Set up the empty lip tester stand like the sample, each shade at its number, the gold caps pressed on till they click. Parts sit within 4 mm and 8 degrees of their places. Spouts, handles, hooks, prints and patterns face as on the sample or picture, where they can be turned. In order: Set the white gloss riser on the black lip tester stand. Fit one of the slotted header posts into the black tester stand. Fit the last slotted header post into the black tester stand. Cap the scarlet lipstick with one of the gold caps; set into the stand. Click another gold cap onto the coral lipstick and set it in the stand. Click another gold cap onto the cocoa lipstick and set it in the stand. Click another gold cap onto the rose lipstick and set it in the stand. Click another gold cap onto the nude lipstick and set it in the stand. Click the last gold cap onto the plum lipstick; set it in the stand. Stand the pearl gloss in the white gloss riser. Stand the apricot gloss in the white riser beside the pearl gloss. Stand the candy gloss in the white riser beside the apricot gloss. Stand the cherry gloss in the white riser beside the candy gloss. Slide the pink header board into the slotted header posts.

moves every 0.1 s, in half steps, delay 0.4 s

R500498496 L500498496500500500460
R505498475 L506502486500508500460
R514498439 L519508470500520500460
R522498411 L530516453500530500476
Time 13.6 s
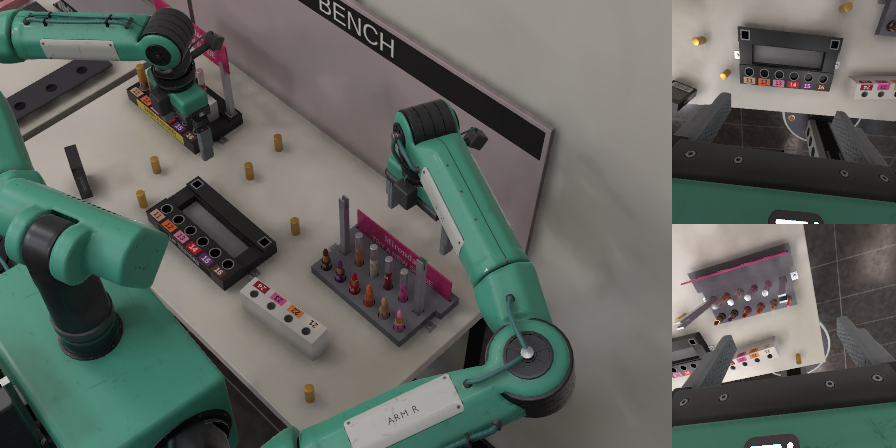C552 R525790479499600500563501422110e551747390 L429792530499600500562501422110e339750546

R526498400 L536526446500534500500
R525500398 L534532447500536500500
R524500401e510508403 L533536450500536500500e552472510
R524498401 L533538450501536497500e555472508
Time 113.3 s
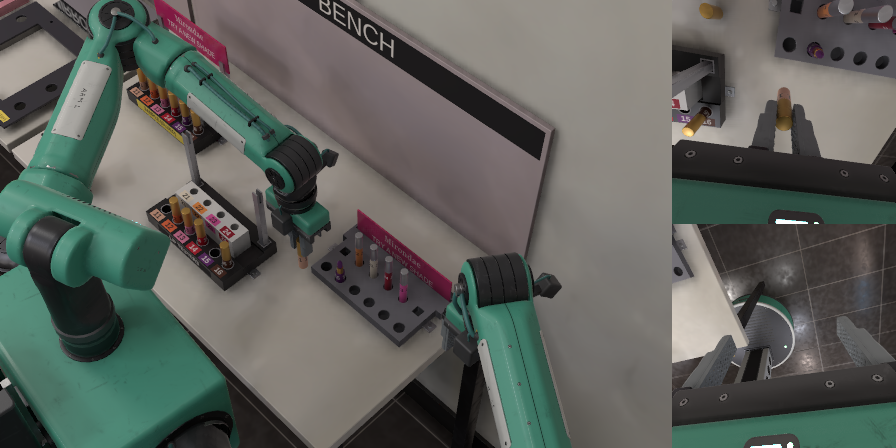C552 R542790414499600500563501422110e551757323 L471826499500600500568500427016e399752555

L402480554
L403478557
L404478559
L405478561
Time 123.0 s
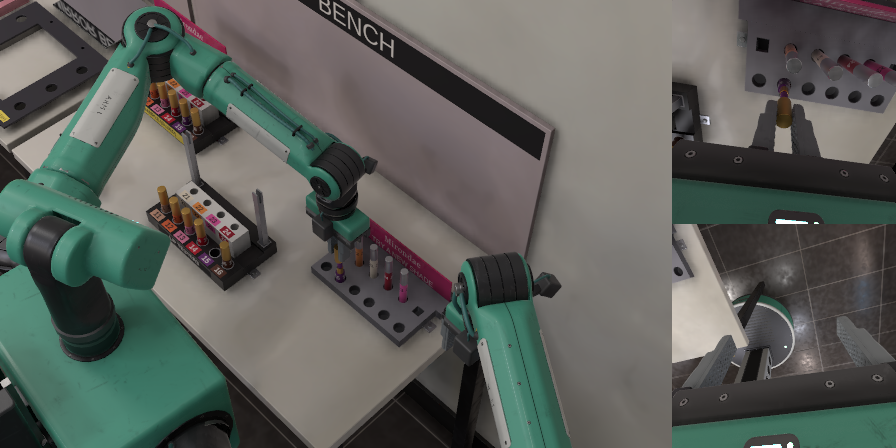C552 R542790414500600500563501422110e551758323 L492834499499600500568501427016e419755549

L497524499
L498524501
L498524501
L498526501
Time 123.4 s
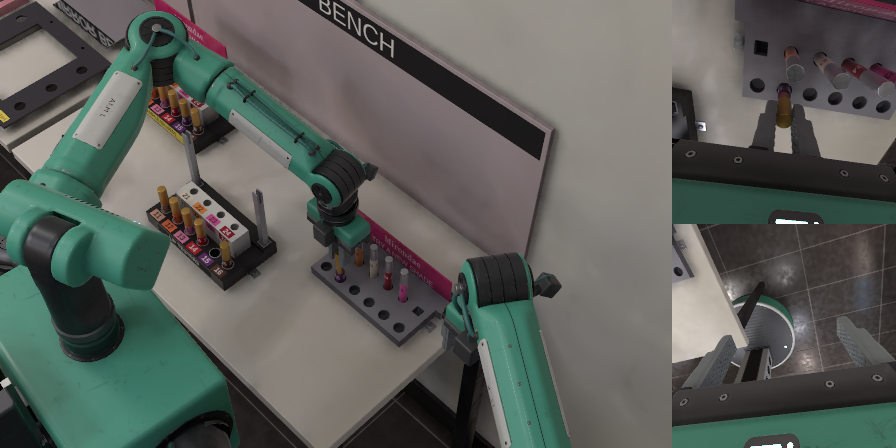C552 R542790414500600500563501422110e551758323 L492840499499600500568501427016e420759550

L496538502
L496546502
L496548502
hold
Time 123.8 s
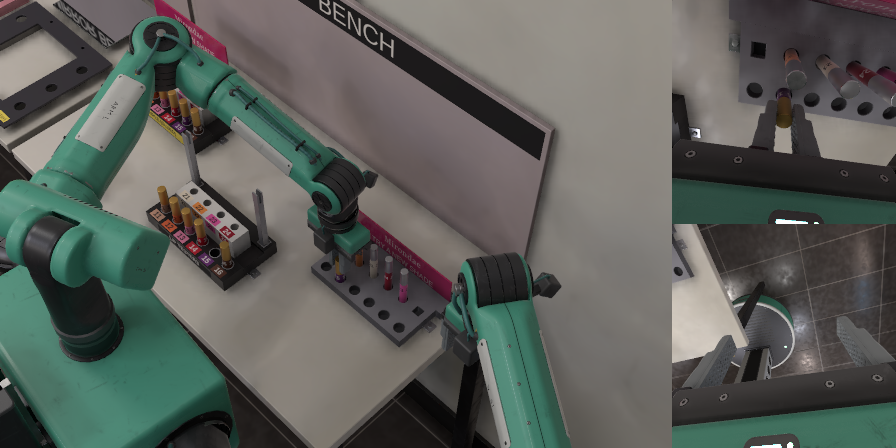C552 R541790414500600500563501422110e551757324 L492843499499600501568501427016e420760550

hold
L496538500498502501500
Le506512499
hold
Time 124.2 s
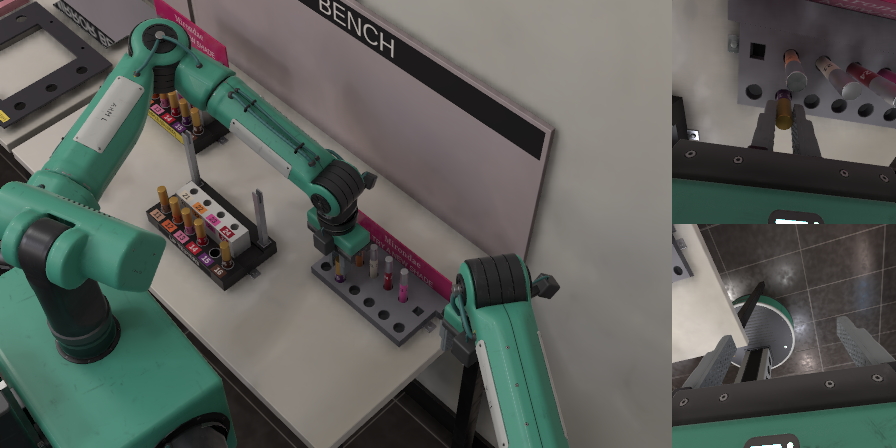C552 R541790414500600500563501422110e551758324 L492844499500600501568501427017e421762550

hold
L496508500
L494480501
L485450501
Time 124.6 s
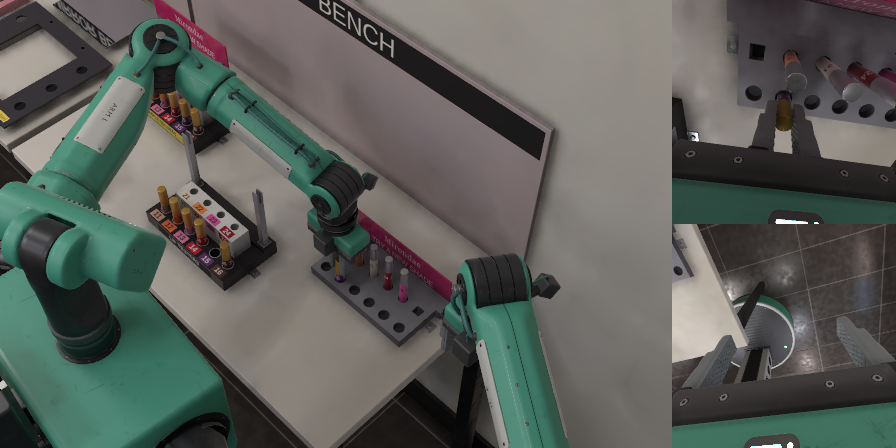C552 R541790414500600500563501422110e551757324 L492844499500600501568501426016e421760549

L472428503
L444432508
L420442518e419470521
L405450525e406472518
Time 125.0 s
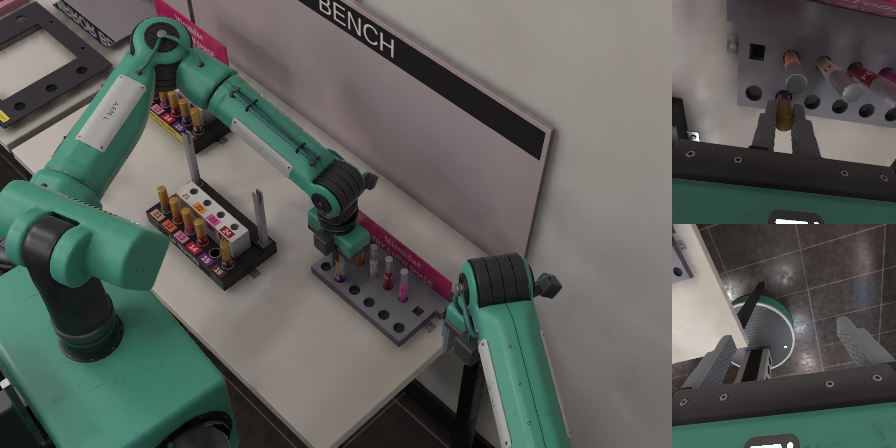C552 R542791414499600500563501422110e551758324 L492842500499600500568501426016e419759550

L401454525
L398456524
L397458523
L394466524
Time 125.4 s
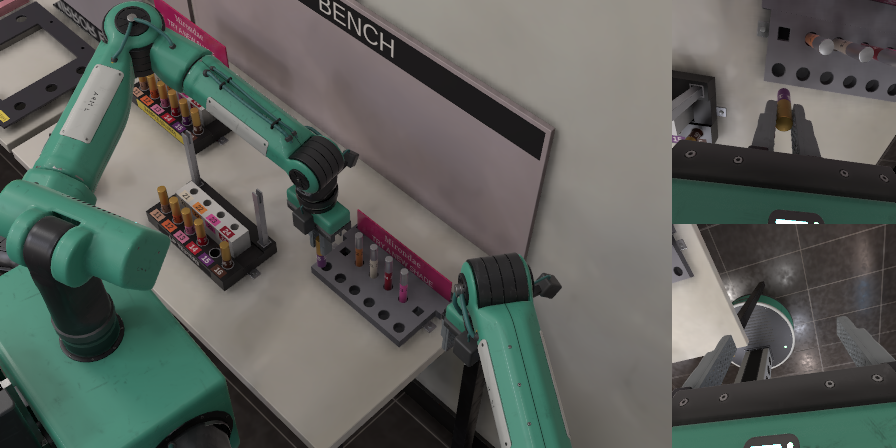C552 R542790414500600500563501422110e551757323 L482830501500600500568500426016e408753553

L394476524
L396500525e384528491
L406528523e395538488
L432560516e430544490
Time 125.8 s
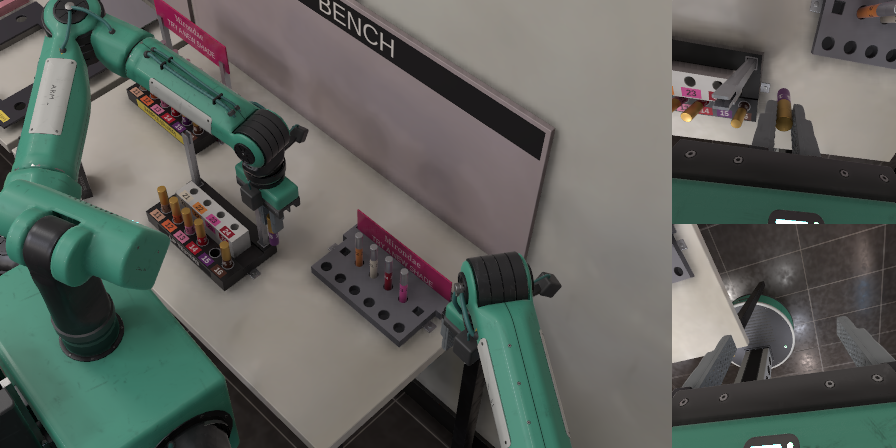C552 R542790414500600500563501422110e551757323 L458820507500600500568500426016e377752556

L460580509e462540496
L482574505e489528501
L496554500
L499526498
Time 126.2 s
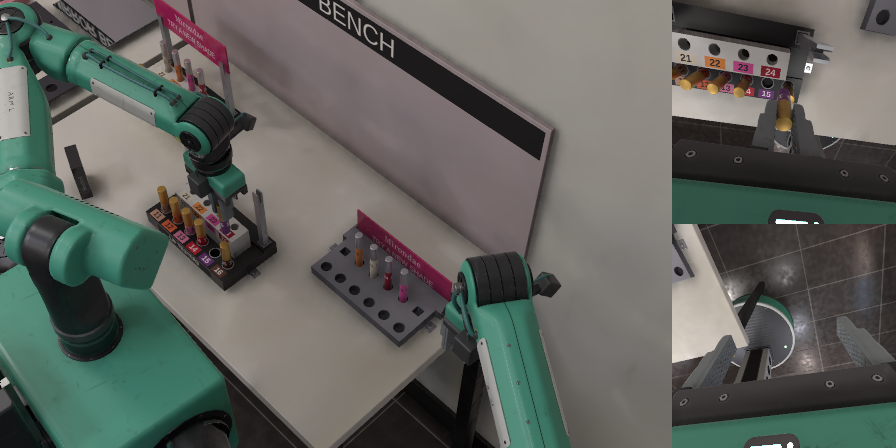C552 R541790414500600500563501422110e551757324 L438822512500600500568500426016e355759554

hold
hold
hold
L500504500
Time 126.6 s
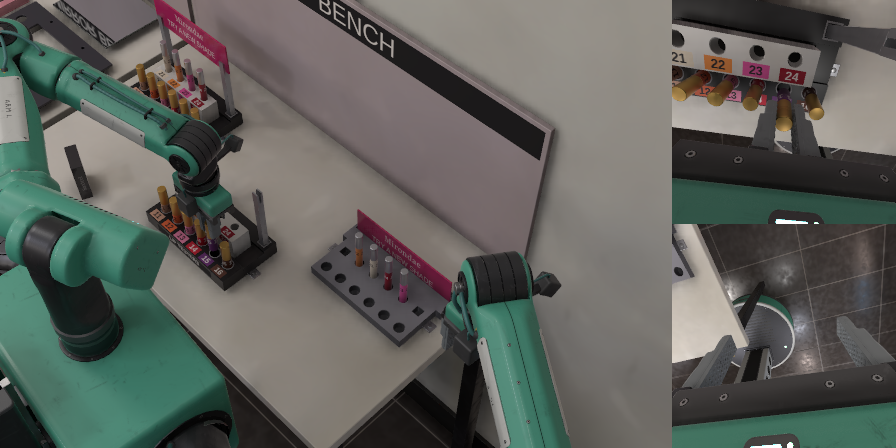C552 R542790414500600500563500422110e551758324 L434836513499600500568501426016e354764554

L500510500
L499514498
L499514498
L497516499
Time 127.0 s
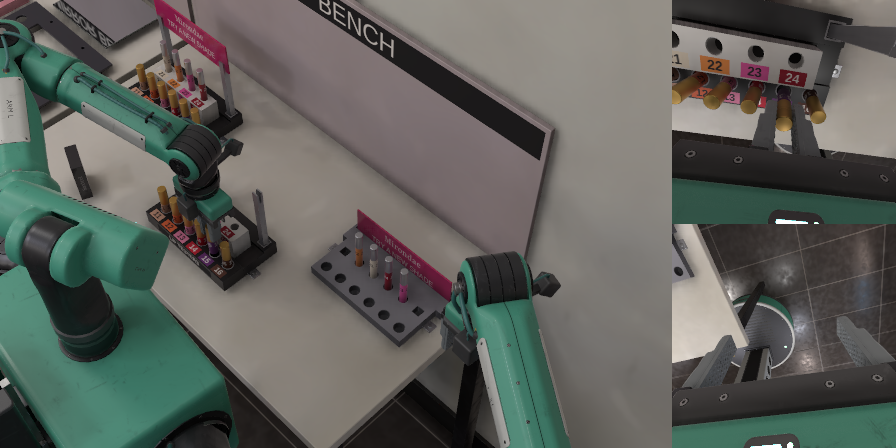C552 R542790414500600500563500422110e551758324 L434836513500600500568500426016e354764554

L497516499
L499510498
L499502498
hold
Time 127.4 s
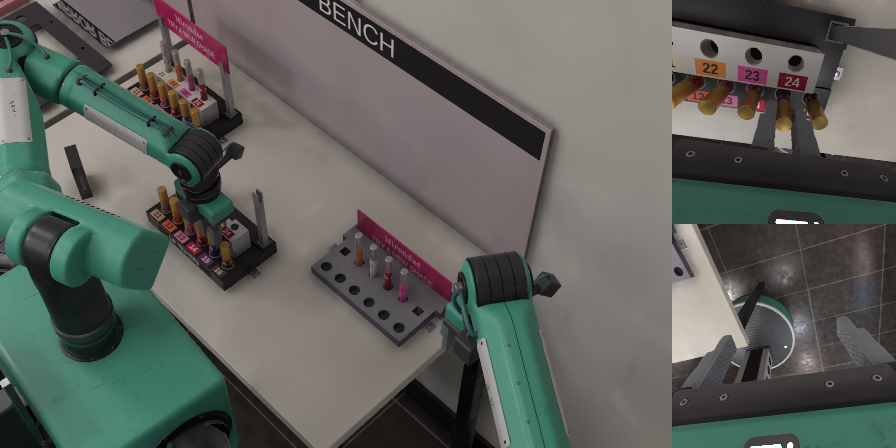C552 R542790414500600500563500422110e551758324 L435840513500600500568500426016e354765555

hold
L499498498500500500511
hold
hold
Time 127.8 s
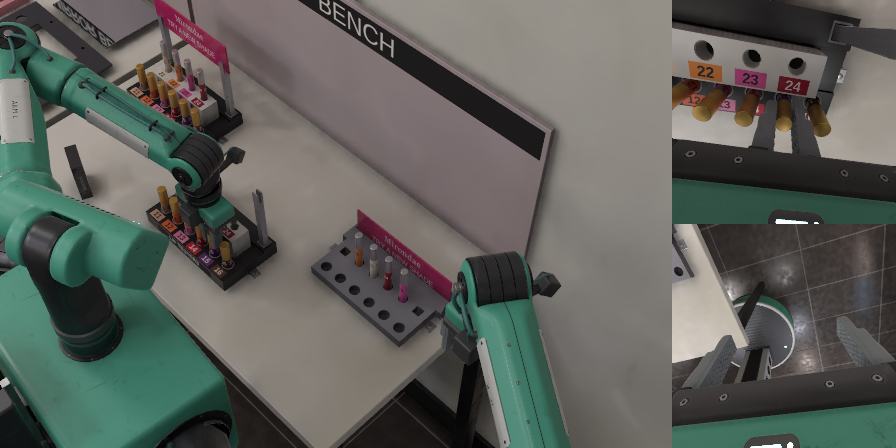C552 R542790414500600500563500422110e551758324 L434842513500600500568500426016e355766555

hold
L497488499
L497466499
L504450496
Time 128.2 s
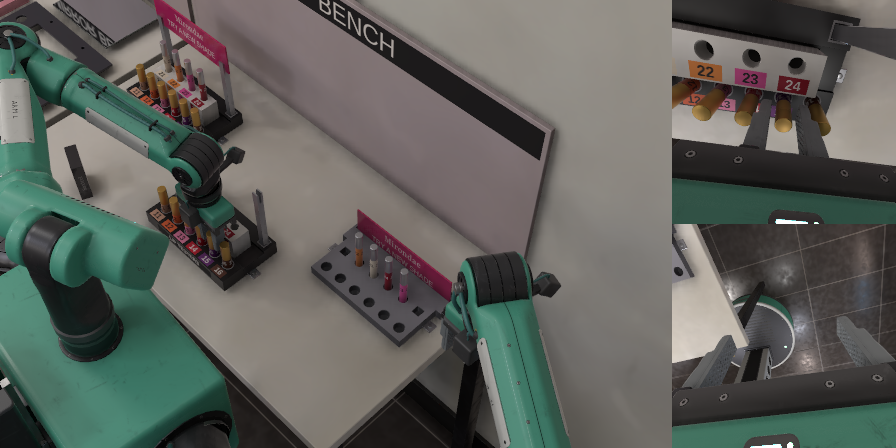C552 R542790414500600500563500422110e551758324 L434841513499600500568500426027e355766555

L513444489
L535454480e551466508
L566468467e598456513
L592480460
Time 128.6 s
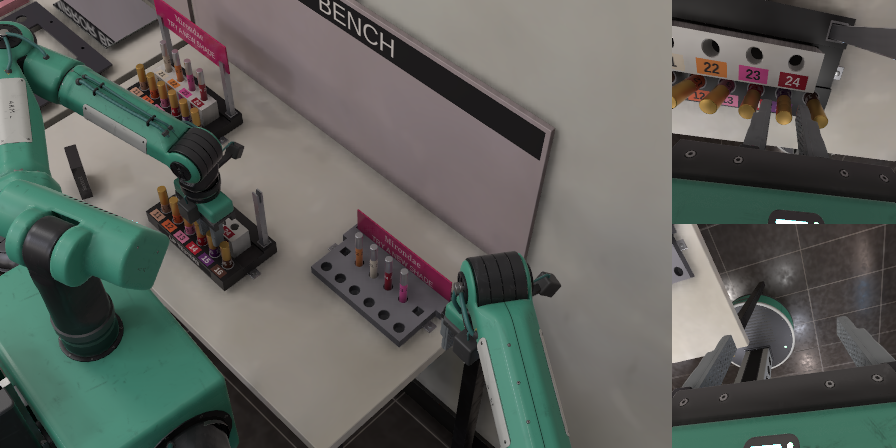C552 R542790414500600500563500422110e551758324 L435836513500600500568500426027e354764554

L605486463
L606490471
L608492479
L611492489e611486485
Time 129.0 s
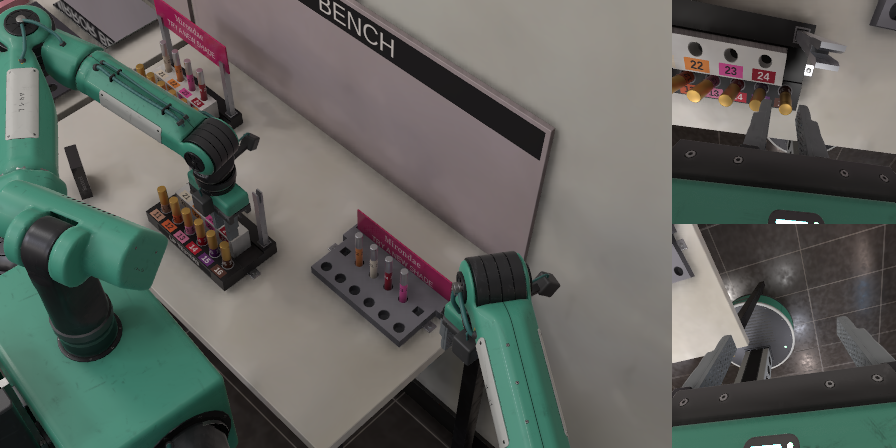C552 R542790414500600500563500422110e551758324 L448828507499600500568501426027e372756556

L611492494e602490480
L610494496e597496476
L610498496e595500470
L606500496
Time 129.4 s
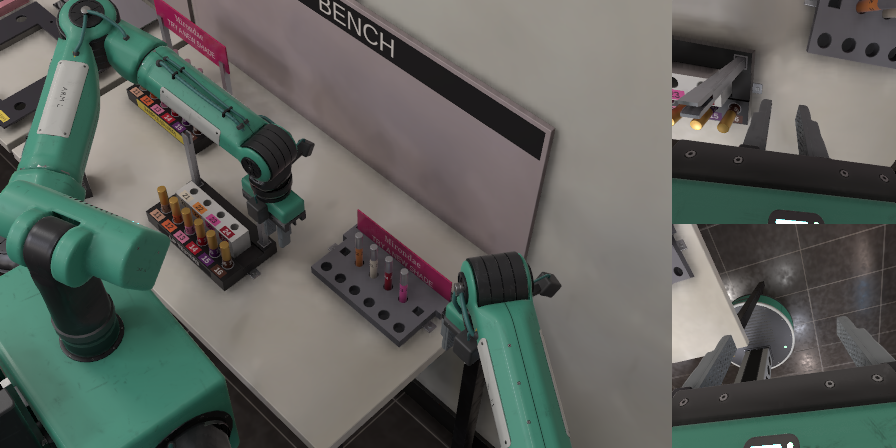C552 R542790414500600500563500422110e551757324 L471826503499600500568501427027e398752555

L598504495
L576514495
L546534497
L518548500
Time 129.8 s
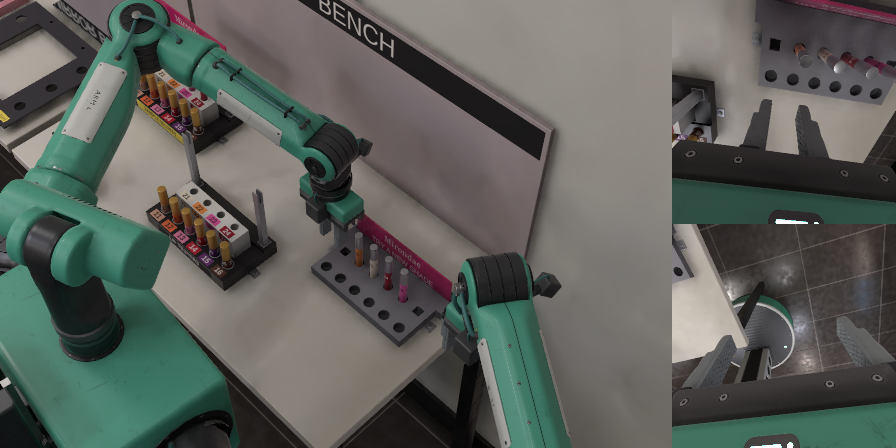C552 R542790414500600500563500422110e551758324 L495826502498600500568501426027e419752548

L503548501
L499536503
hold
hold
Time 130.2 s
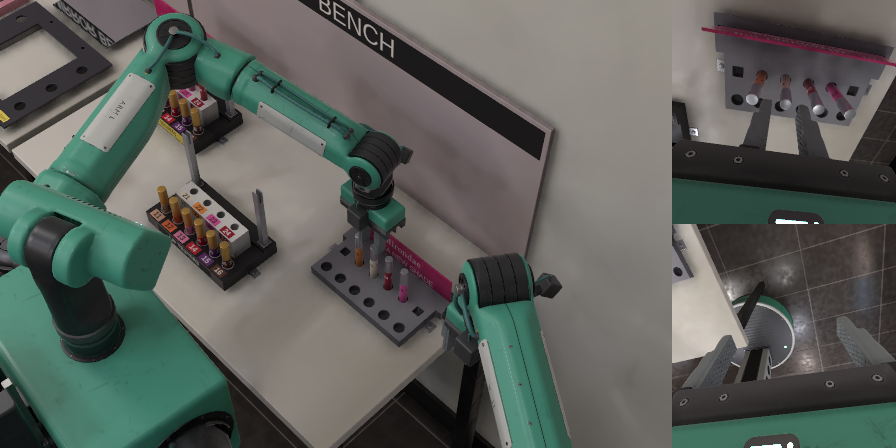C552 R542790414500600500563501422110e551758324 L507833501499600500568501426027e429756545

L496498500
hold
L496498502500500500473
hold
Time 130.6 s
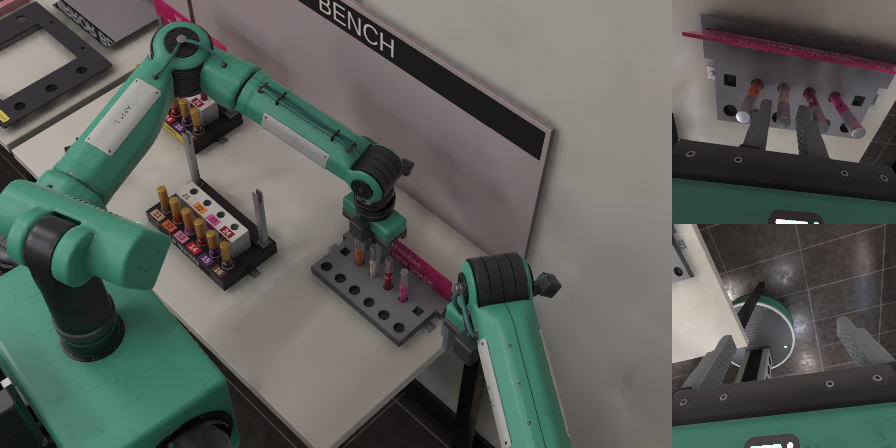C552 R542790414500600500563501422110e551758323 L508838501499600500568501426027e430759545

hold
hold
L496484502e499488498
L496456502e496474497
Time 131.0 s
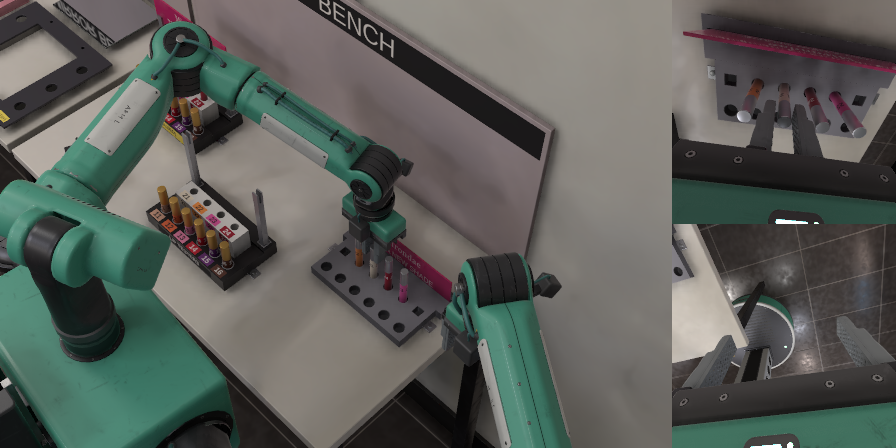C552 R542790414500600500563501422110e551758323 L507838501499600500568501426012e430759545

L488440495e490466498
L472442485e483470502
L445456479
L417466472
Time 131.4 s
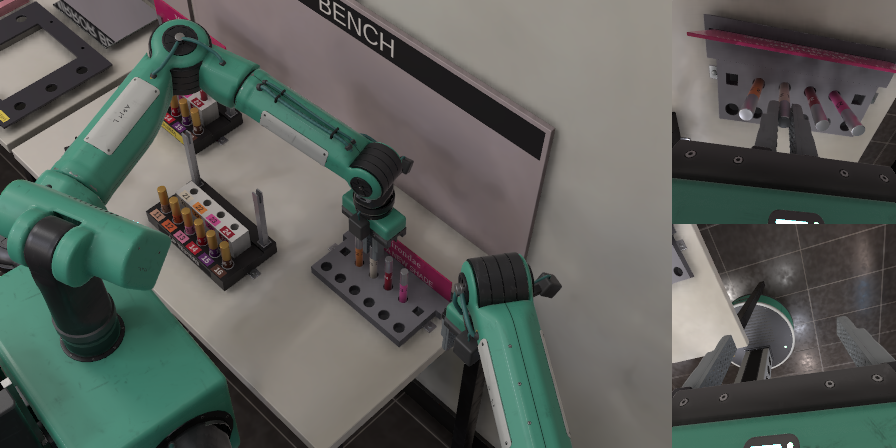C552 R542790414500600500563501422110e551757323 L507834501499600500568501426012e429756545

L396474476
L385480486e423482525
L386484504
L389486524
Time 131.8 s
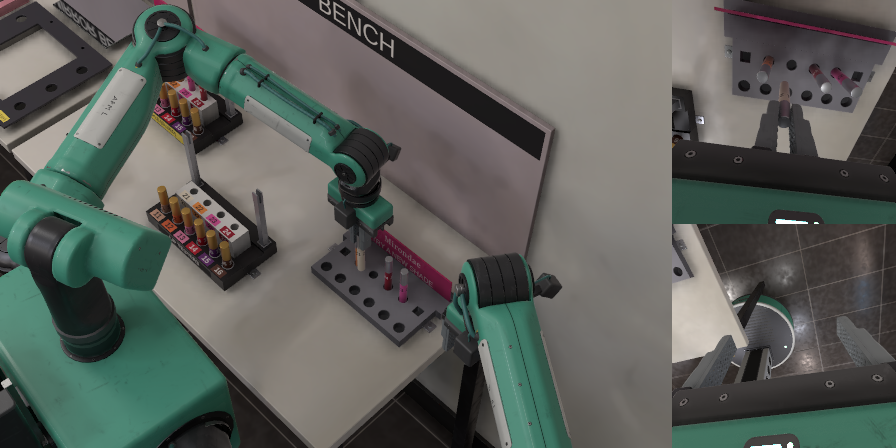C552 R542790414499600500563501422110e551758323 L497824497500600501568501426012e421750547

L395488546
L401488561
L407490573e368518513
L414492583
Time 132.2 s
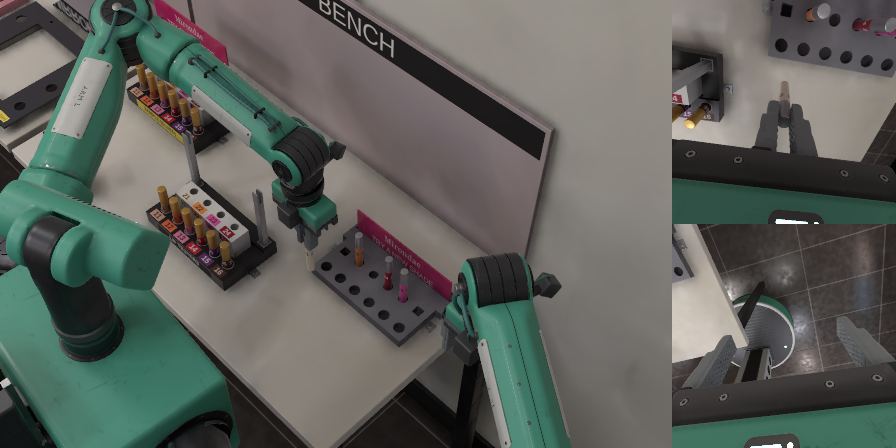C552 R542790414499600500563501422110e551758323 L473820497500600501568500426012e401748553

L421492587
L423492588
L423494588
L421496589e394538475
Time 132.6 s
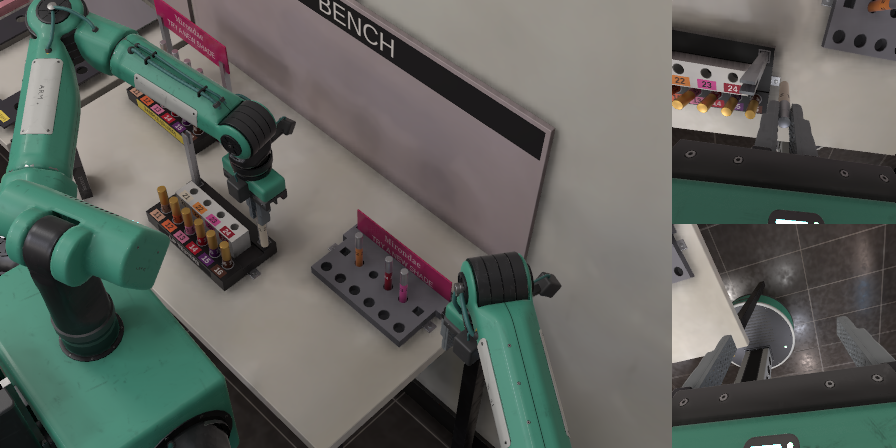C552 R542790414500600500563501422110e551758324 L454818512500600500568500426012e373752556

L419498583e402534469
L420500572
L430508553
L452518533
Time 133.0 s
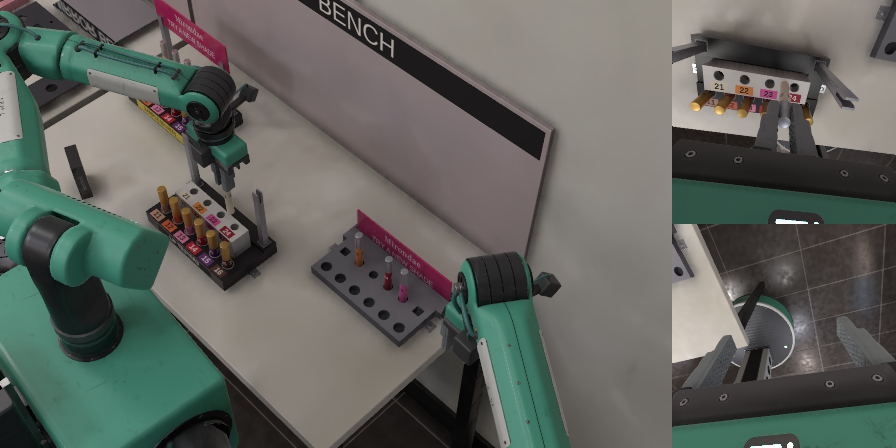C552 R542790414500600500563501422110e551758324 L438817530500600500568500426012e348761552

L474520515
hold
hold
hold
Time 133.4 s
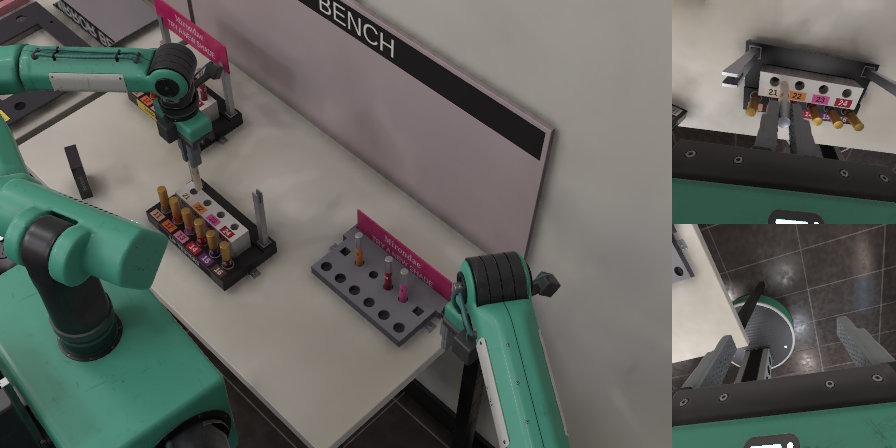C552 R541790414500600500563500422110e551757324 L424819542500600500568500426012e332768545

hold
L498502496
L498508496
L499514498
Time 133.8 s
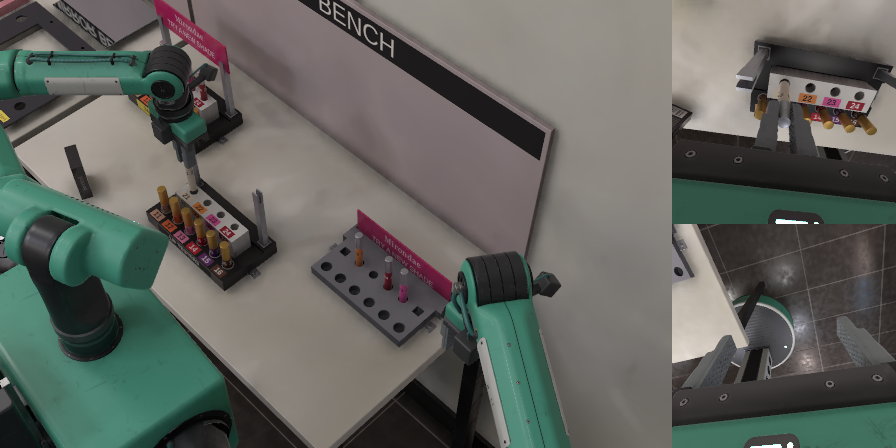C552 R542790414500600500563500422110e551757324 L423820543499600500568501426012e331769545

L499516498
L499516498
L499516498
L499516498
L499516498
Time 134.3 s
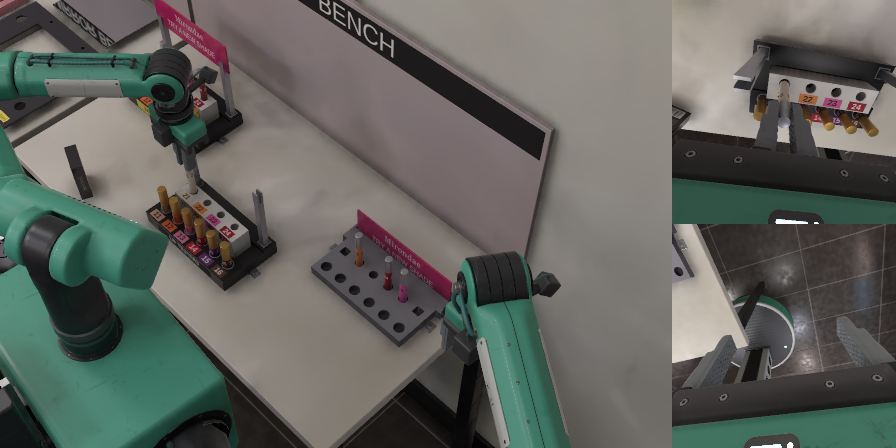C552 R542790414500600500563500422110e551757324 L423822542499600500568500426012e331769545

hold
L497502499
hold
hold
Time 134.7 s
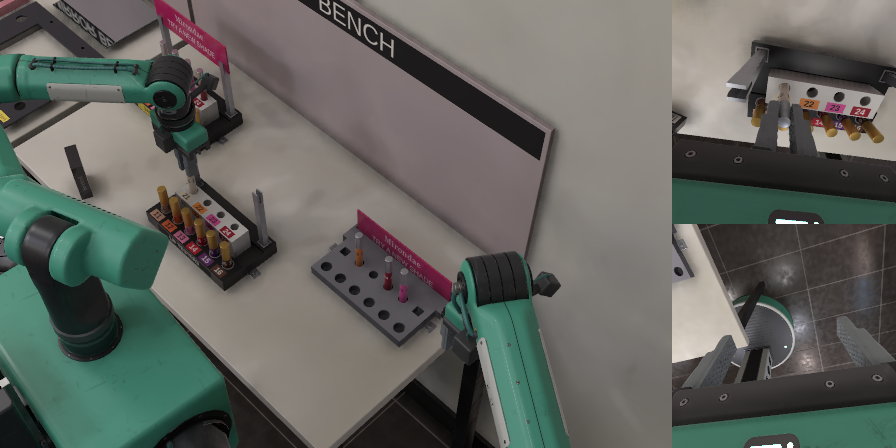C552 R542790414500600500563500422110e551757324 L423826542499600500568500426012e331770545

L499498498500500500514
hold
hold
hold
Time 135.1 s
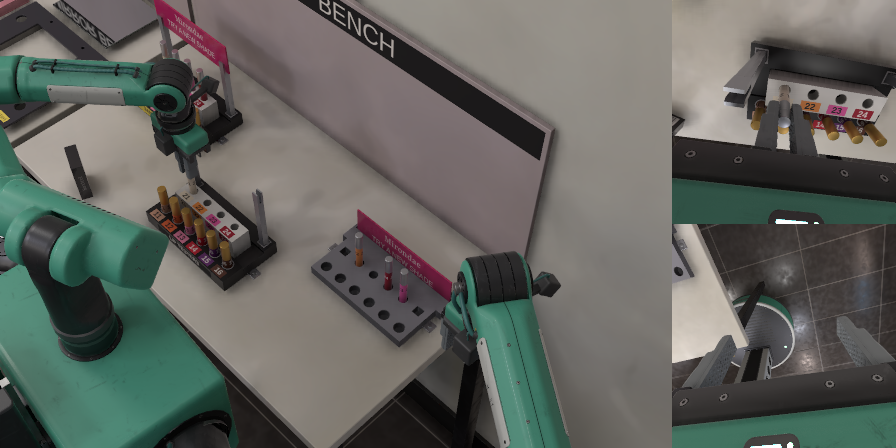C552 R542790414500600500563500422110e551757324 L423827542499600500568500426012e331770545

L499496498
L499476498
L501456497
L508448494
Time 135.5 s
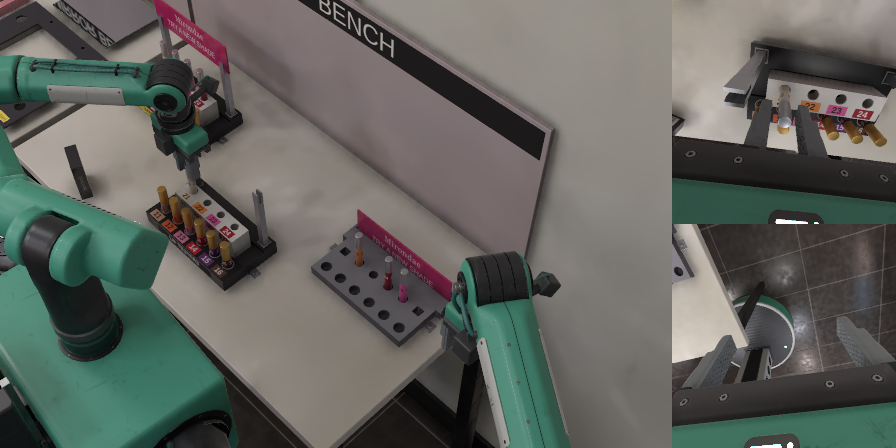C552 R542790414500600500563500422110e551757324 L423827542499600500568500426026e331770545

L521452487
L552470478e558462527
L582490468
L600502463
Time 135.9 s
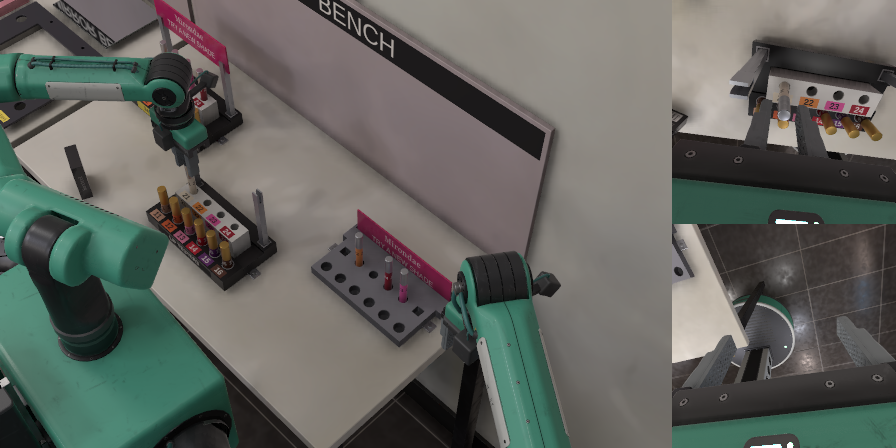C552 R542790414500600500563500422110e551757324 L423821542499600500568500426026e331769545

L606506462
L607508464
L605510465e625468518
L605512463
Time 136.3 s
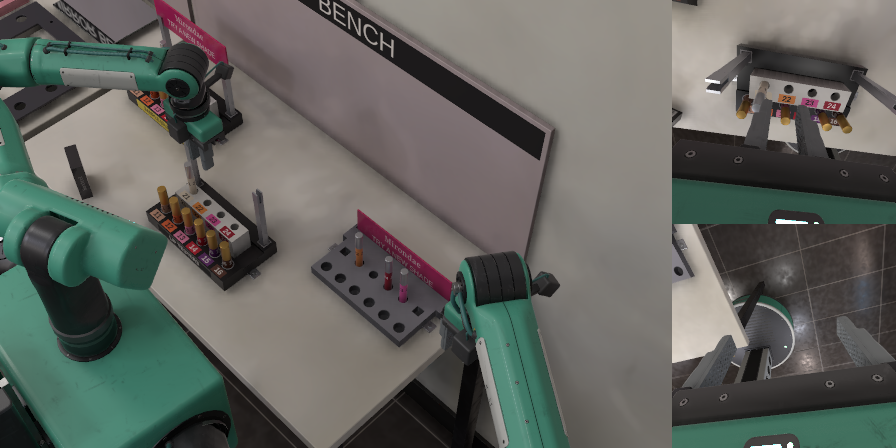C552 R541790414500600500563500422110e551758324 L433817538499600500568500426026e342763550

L606512462
L603514460
L601514456e617490488
L597514449e618494481
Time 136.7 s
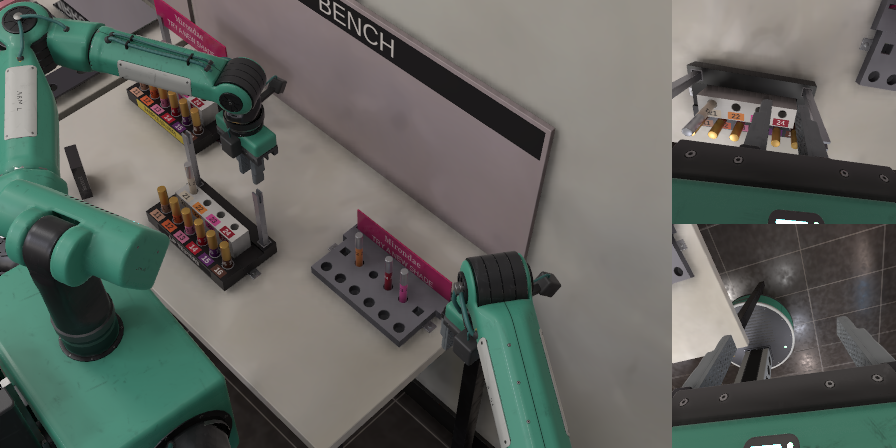C552 R542790414500600500563500422110e551757324 L459819530498600500568501426026e375754556

L595516444e614500477
L584520440e605504472
L571524442
L546534459
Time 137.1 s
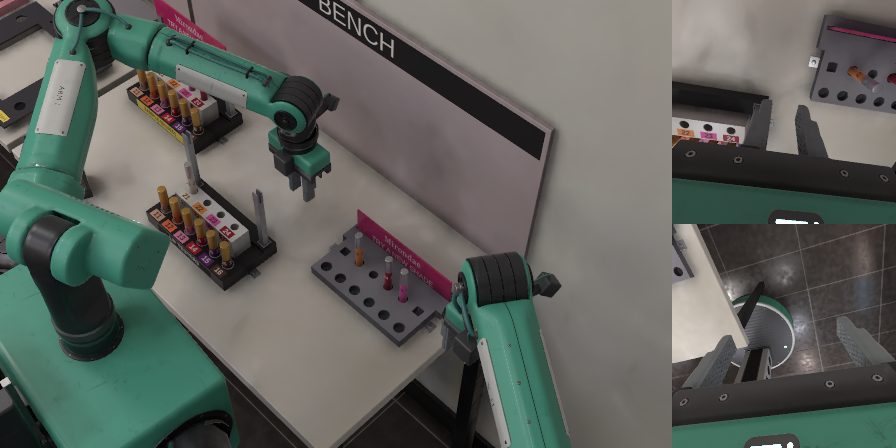C552 R542790414500600500563500422110e551758324 L481822521498600500568501426026e400752554

L522546478
L507550492
L500544500
L496526502
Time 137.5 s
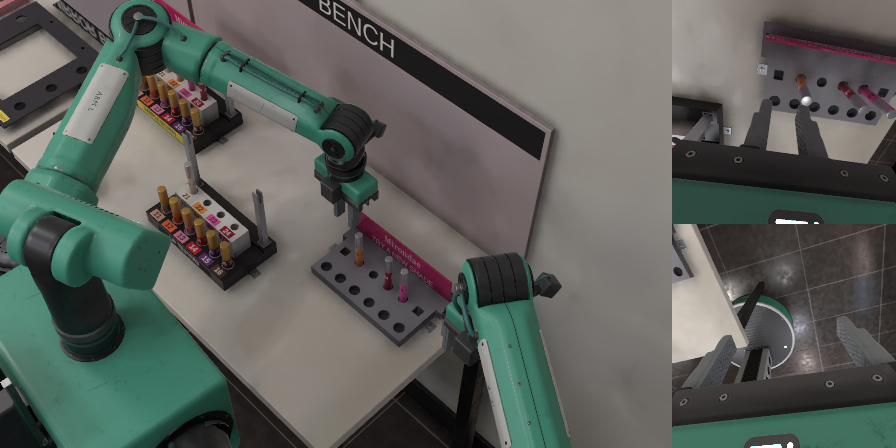C552 R542790414500600500563500422110e551758324 L498826510498600500568501426026e416752550

L497508499
hold
hold
L498498501500500500474
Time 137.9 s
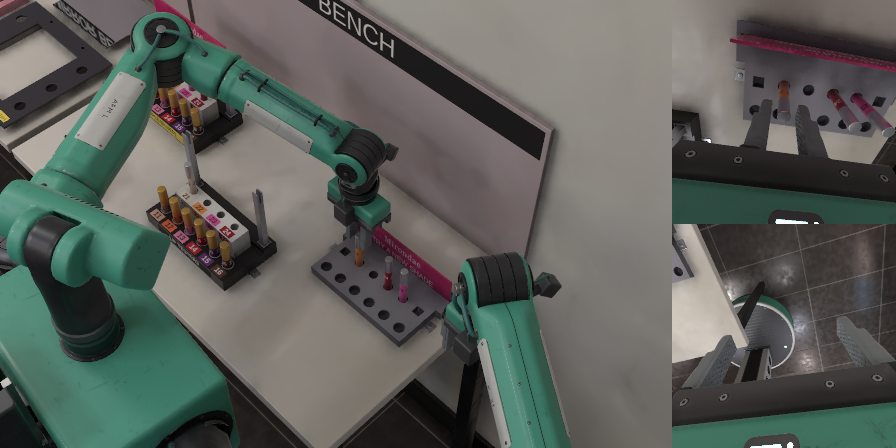C552 R542790414500600500563501422110e551758323 L501837508499600500568501426026e422759549

hold
hold
hold
L496494500
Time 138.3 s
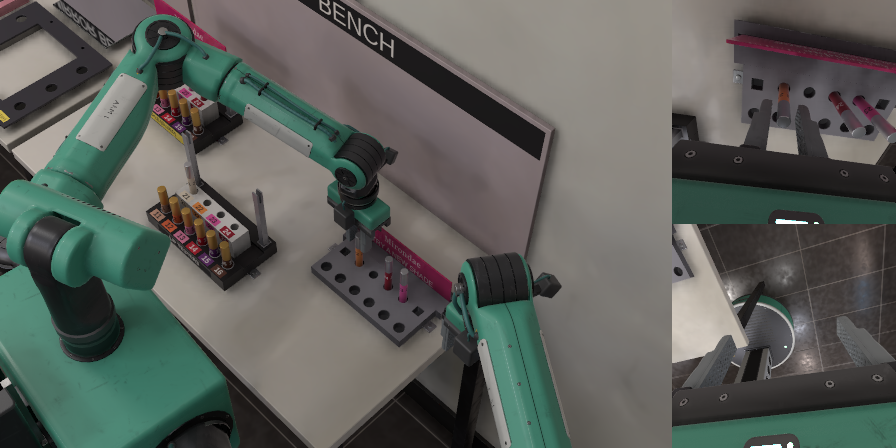C552 R542790414500600500563501422110e551758323 L501838507499600500568501426026e422759549

L496474500
L494452501e493476499
L476448510e473468505
L450456521
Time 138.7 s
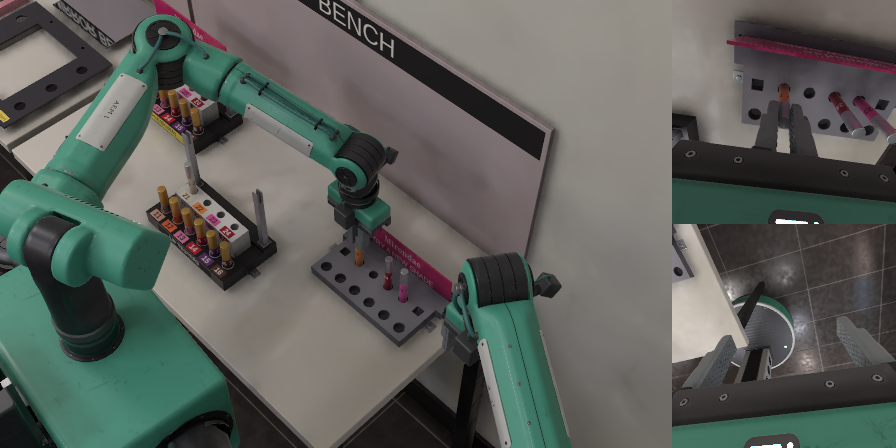C552 R542790414500600500563501422110e551758323 L501838508499600500568501426012e422759549

L424466536
L410472548
L403476551
L403478551e391496519
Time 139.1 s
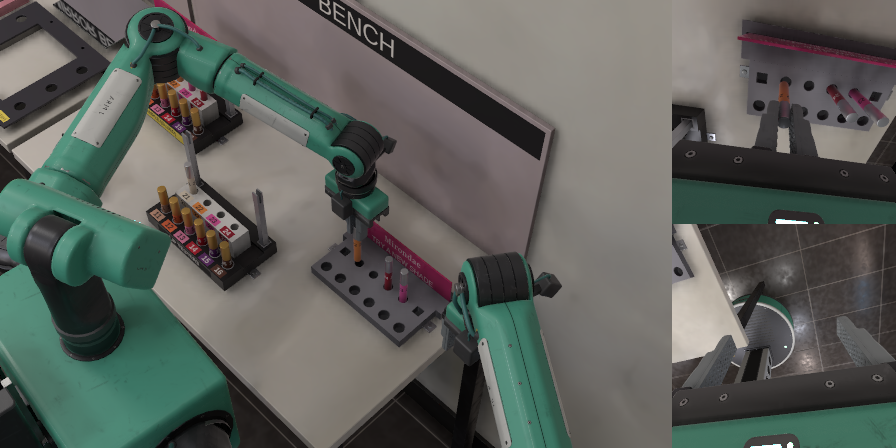C552 R542790414499600500563501422110e551758323 L498829509499600500568501427012e415753550

L405480552
L403482551
L401484548
L399482544
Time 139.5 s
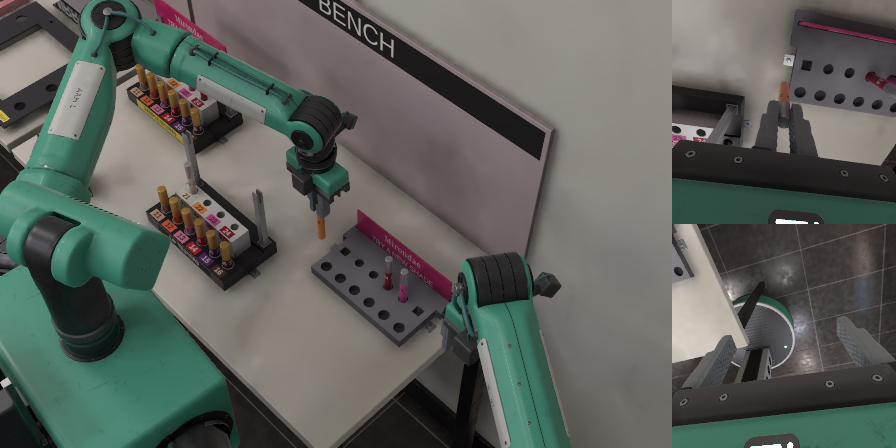C552 R542790414500600500563501422110e551758324 L479823519500600500568500426012e392752555

L398484538e386520488
L396486530e389522480
L400490519
L409496510
